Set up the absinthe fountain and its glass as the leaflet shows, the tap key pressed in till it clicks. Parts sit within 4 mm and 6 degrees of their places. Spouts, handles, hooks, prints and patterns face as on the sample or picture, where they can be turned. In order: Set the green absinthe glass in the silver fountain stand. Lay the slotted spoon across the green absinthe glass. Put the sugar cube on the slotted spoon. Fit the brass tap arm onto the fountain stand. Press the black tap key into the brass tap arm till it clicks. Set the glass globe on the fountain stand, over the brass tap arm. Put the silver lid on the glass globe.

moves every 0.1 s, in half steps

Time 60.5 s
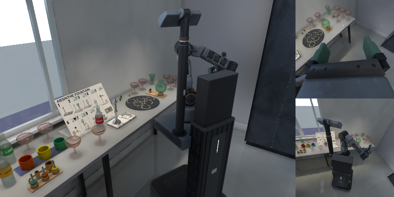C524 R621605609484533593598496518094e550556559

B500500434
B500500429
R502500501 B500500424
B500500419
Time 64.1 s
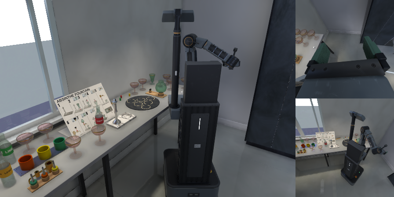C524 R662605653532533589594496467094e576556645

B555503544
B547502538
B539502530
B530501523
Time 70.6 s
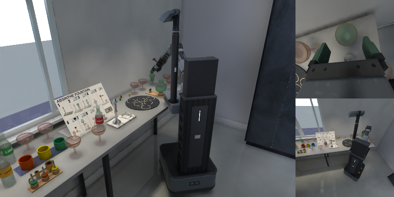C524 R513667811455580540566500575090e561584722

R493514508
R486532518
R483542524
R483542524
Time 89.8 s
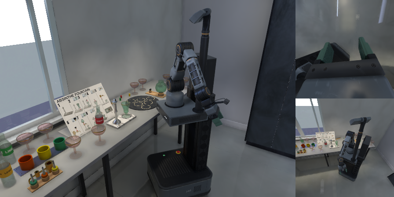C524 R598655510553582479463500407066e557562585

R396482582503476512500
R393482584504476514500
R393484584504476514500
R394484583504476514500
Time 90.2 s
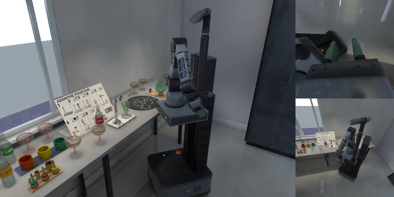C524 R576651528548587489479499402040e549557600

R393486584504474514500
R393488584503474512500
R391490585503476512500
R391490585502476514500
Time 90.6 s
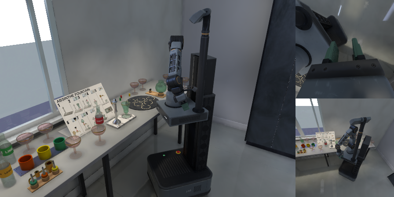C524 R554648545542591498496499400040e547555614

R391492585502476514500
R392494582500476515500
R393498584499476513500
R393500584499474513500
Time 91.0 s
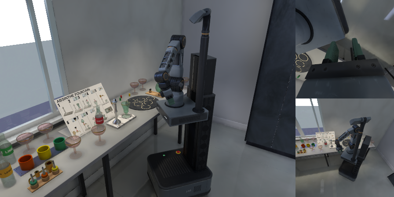C524 R532647563534594503513499401040e551555623

R391502585499474513500
R391502585500476515500
R391502585499476513500
R393504584499476513500
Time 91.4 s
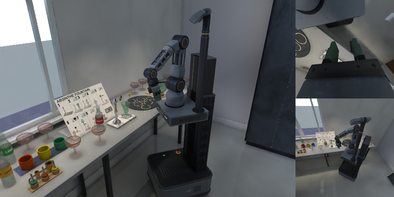C524 R510648580525597507530499405040e554555623

R390506583497476514500
R390506583497476514500
R391506585497474512500
R390506583497474512500
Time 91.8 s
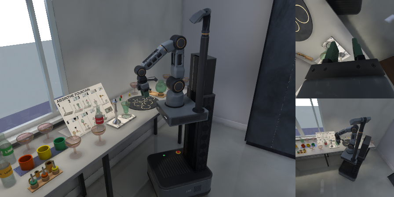C524 R488649598516598507546499411040e550555618

R390504583497476512500
R390504583497476512500
R391506585494476511500
R391506585494476511500
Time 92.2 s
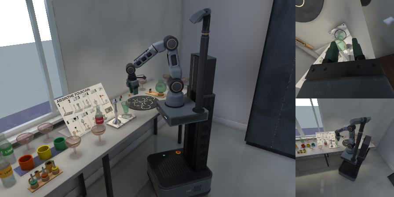C524 R466650615508600504560499420040e537556616

R390504583494476511500
R390504583494476511500
R390504583492476512500
R390506583491474510500
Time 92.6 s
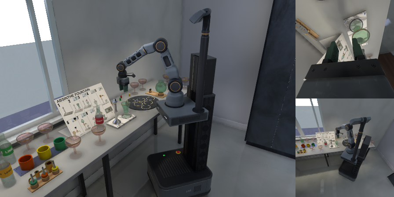C524 R443651632501600499573499432040e520560620

R392506582493474509500
R392506582493476509500
R392504582491476508500
R391506580491476508500
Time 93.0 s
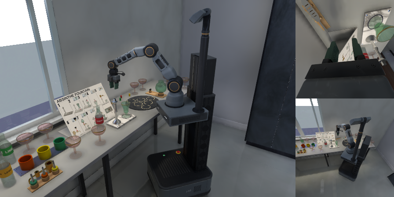C524 R422652649496600492584499446040e502570629

R390516578491476508500
R394534572490478507500
R409566557492480506500
R426594536493484505500
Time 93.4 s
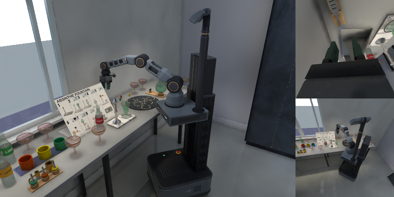C524 R402662663494599485591499459040e485592640

R451608513
R471606498499496503500
R485582491
R492554492
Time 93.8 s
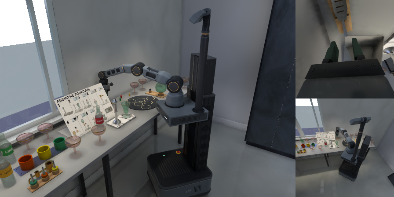C524 R397680663494598484592500462040e477610642

R498526495
R499510498
hold
hold
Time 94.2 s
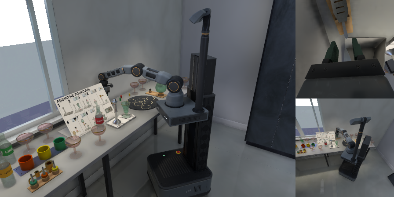C524 R396683662493598484592500462040e477611642

R498520496
R499540492
R498552490
R498552490500498500500
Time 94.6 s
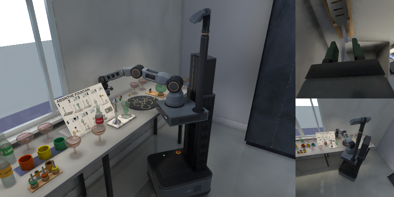C524 R396691661493598484592500462040e476614642

R497546493
R497542493
R498532495
R498526496
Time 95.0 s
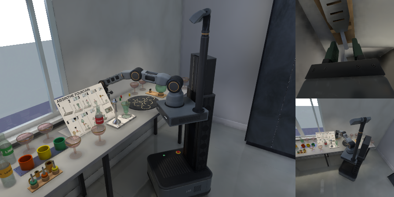C524 R396699659494598484593500463040e474620641

R499520498
R499514498
R499508498
hold
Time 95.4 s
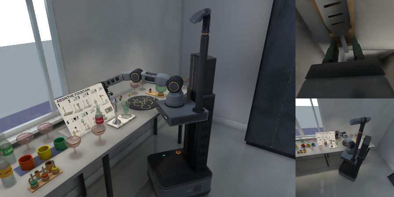C524 R395702659494598484593500463040e474622641

hold
R500498500500500500460
hold
R500500500
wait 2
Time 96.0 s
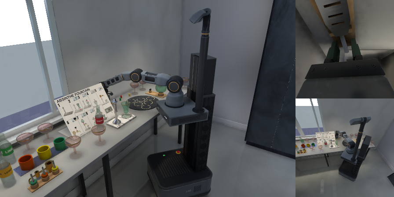C524 R395702659494598484593500463029e474622641

hold
hold
hold
hold
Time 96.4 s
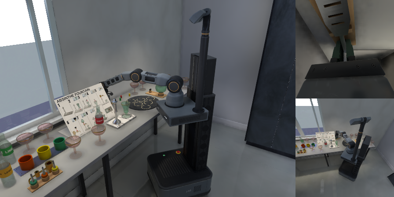C524 R395702659494598484593500463011e474622641

hold
hold
hold
R502478504
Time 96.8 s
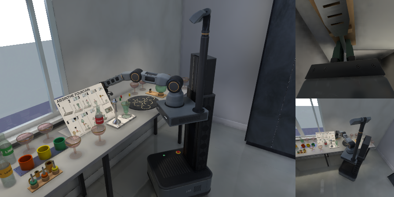C524 R396701659494598484593500463011e474622641

R502456505
R503436507
R506428508
R506408515
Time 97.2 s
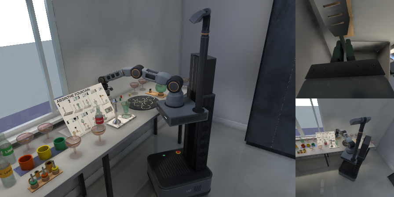C524 R396688661493598484593500463011e476614642

R510392518
R517380514500496500500
R528382505500492500500
R554406483500484500500
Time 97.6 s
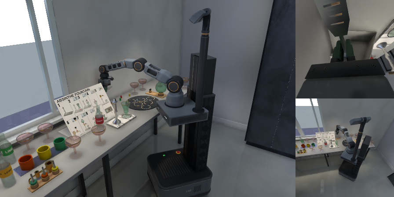C524 R401664663493598484594501466011e481600642

R582438462499474498500
R602468444499466498500
R610484437502462499500
R612492432502462499500
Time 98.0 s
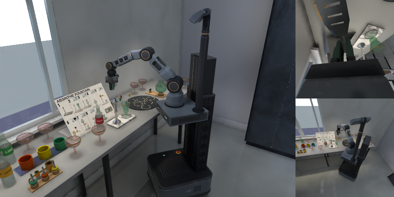C524 R421657651497599483599501490011e495578635

R612494432499462498500
R612494432499462498500
R610494432499460498500
R610492432500460500500
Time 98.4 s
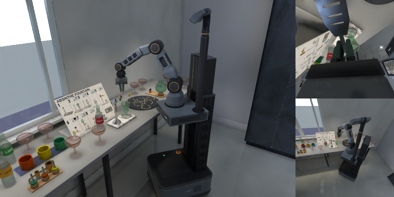C524 R444655637503598483598500517011e512564627

R610494432500460500500
R607498425501456497500
R597506418501450497500
R574520409499444498500
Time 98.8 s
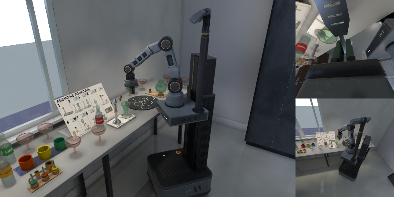C524 R466655621508599485588500548011e529557620

R551532406499440498500
R519540413500444500500
R497540427498452501500
R486532447498464501500
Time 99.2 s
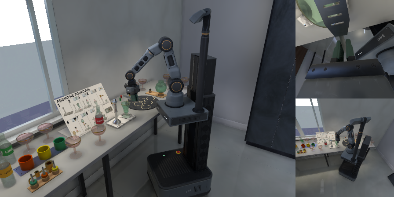C524 R469663605514598489564500577011e528557616

R485524465500476500500
R490512482500488500500
R495504493
hold
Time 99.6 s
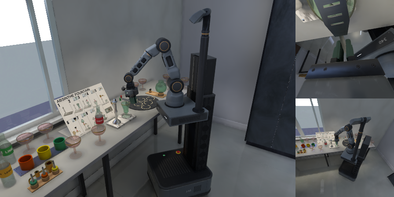C524 R468665601514598490557500582011e523559614

hold
R500512496
R500526491
R500530489
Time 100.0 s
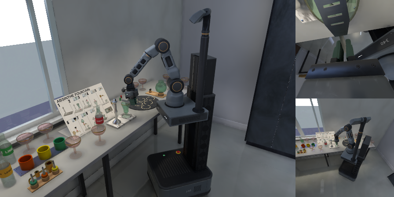C524 R468669600515598490557500582011e521560613

R501524493500498500500
R501518497
R500512500
R500506500
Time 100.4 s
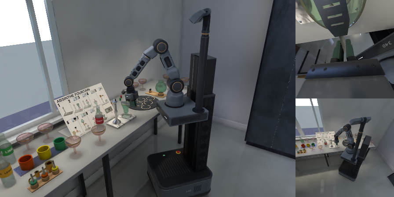C524 R468672599514598490557500582011e519561613

R500504500
hold
hold
R501498502498500496500
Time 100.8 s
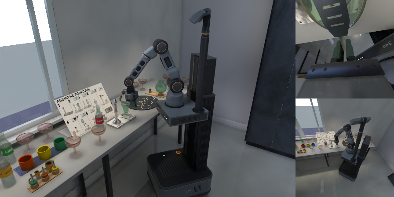C524 R468672599515598490557500582011e518561613

R502494504498502495500
R502498504
R501502502
hold
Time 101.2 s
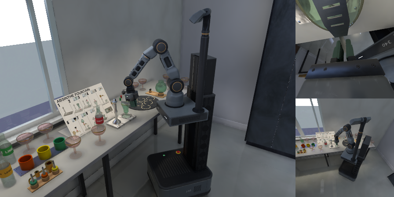C524 R468672600516598489558499582011e518561613

hold
R502502499499500498529
hold
R500502500
hold
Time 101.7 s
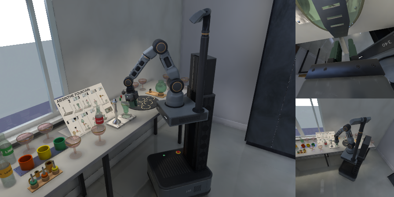C524 R468672600517598489557499582026e518561613

hold
hold
hold
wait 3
R497480503
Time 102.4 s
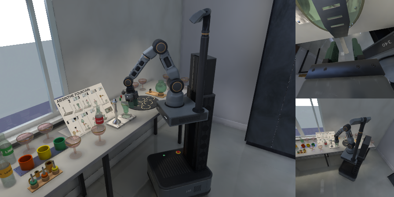C524 R468672600517598489558499582040e518561613

R493460505
R492444506
R490442507
R492450506
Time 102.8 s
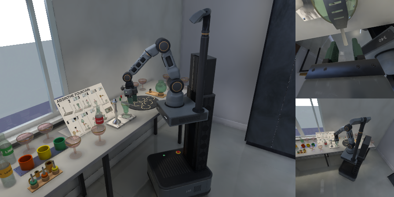C524 R466662601517598489558499582040e523559614

R495466504
R498484501
R498494501
hold
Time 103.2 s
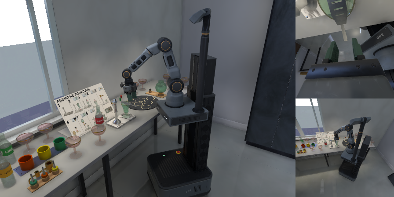C524 R466657601517598489558499582040e526558614

hold
hold
B492500498
B478500493
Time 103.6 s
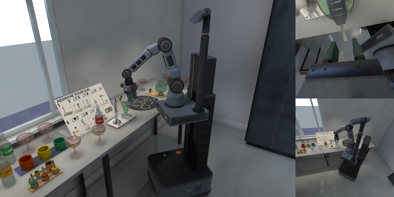C524 R467658602517598489558499582040e526558615

B462500488
B451501484
R502500499 B443501481
B440501480
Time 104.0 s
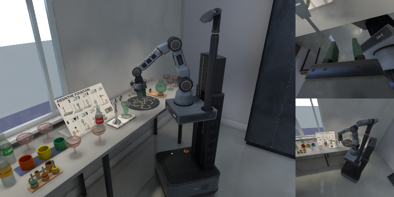C524 R487657613517598488562499579040e544558622

B443501482
B450501484
B461500488
B475500493
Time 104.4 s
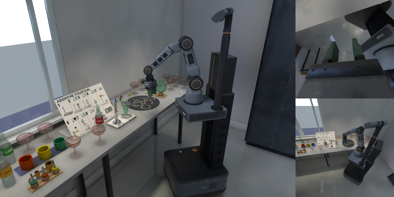C524 R506657621516598487565499576040e565558628

hold
hold
hold
hold
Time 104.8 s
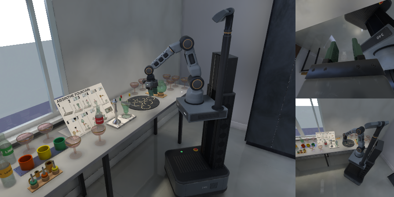C524 R506657622516598487565499576040e567558629

hold
E491500
E473500
E458500
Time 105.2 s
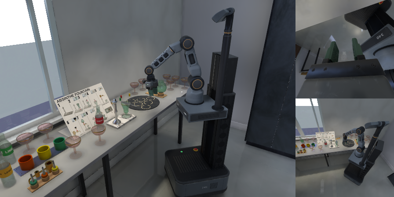C524 R506657622516598487565499576040e567558629

E459500
hold
hold
hold
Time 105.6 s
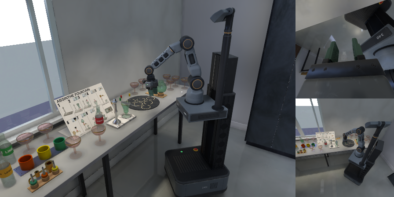C524 R506657621516598487565499576040e567558629

hold
hold
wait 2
R510506525503506503491
R523514556506514508500
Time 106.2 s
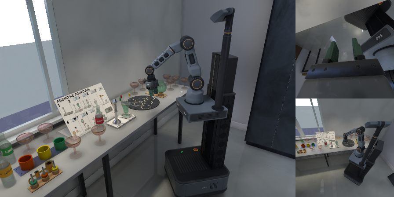C524 R507658625514598488567499574040e568558629

R535520590512522511500
R543524610514528514500
R546528620517530515500
R549528623519530513500
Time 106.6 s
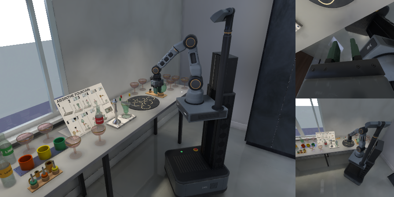C524 R516663647503600496581500559031e575556632

R551528623520530512500
R556528622522532511500
R562528620523532509500
R565528617523532509500
